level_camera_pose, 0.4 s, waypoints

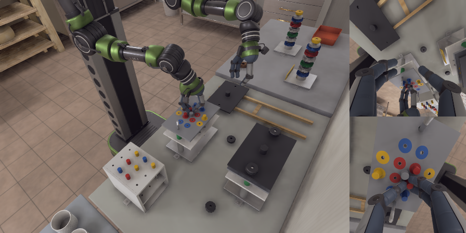R 12 624 621, -4 100 2, -97 -4 24, 3, tips 0 -10 145, 12 9 146, -12 11 146. L 204 546 692, -20 98 -9, 25 -4 -97, 43, tips 0 31 145, 12 -29 147, -12 -29 146. Base. Camera 800, -6 73 68, 100 9 0
R503656405496600502403496524003t500500500i500500500m500500500 L551636423480598491525496403043t500500500i500500500m500500500 B500500500

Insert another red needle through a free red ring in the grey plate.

R503656405496600502403496524011t500496500i500504500m500504500 L551636423480598491525496403044m500501500
